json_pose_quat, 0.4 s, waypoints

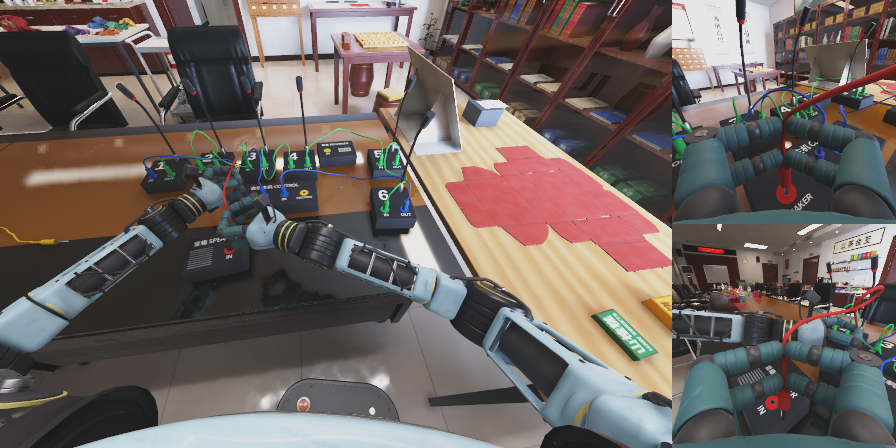R 428 258 160, 31 95 -3, 95 -31 0, 0, tips 19 -8 109, 19 8 109, -19 8 109, -19 -8 109. L 616 311 123, 90 -43 -4, -43 -90 -3, 0, tips 19 8 109, 19 -9 109, -19 -8 109, -19 8 109. Base. Head 4 50. Camera 130 7 510, 64 4 -77, 7 -100 0
{"right": {"position": [0.428, 0.258, 0.160], "rotation": [0.407, -0.582, -0.421, -0.564], "gripper": 0.000, "thumb": [0.019, -0.008, 0.109], "index": [0.019, 0.008, 0.109], "middle": [-0.019, 0.008, 0.109], "ring": [-0.019, -0.008, 0.109]}, "left": {"position": [0.616, 0.311, 0.123], "rotation": [0.141, 0.701, -0.169, 0.679], "gripper": 0.000, "thumb": [0.019, 0.008, 0.109], "index": [0.019, -0.009, 0.109], "middle": [-0.019, -0.008, 0.109], "ring": [-0.019, 0.008, 0.109]}, "base": [0.000, 0.000, 0.000], "head": [0.070, 0.873]}

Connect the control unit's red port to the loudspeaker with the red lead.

{"right": {"position": [0.427, 0.258, 0.160], "thumb": [0.019, -0.003, 0.106], "index": [0.019, 0.002, 0.105], "middle": [-0.019, 0.003, 0.106], "ring": [-0.019, -0.003, 0.106]}, "left": {"position": [0.614, 0.311, 0.097], "thumb": [0.019, 0.002, 0.105], "index": [0.019, 0.000, 0.103], "middle": [-0.019, 0.000, 0.103], "ring": [-0.019, 0.000, 0.103]}, "head": [0.073, 0.873]}
